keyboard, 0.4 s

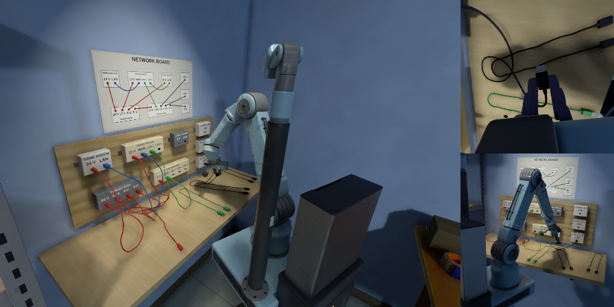R -48 522 1059, 12 90 41, 96 0 -29, 16. Base. Camera 1496, 2 36 93, 100 -6 0

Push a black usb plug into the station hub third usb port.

> a58 r4 s14 q33 x16
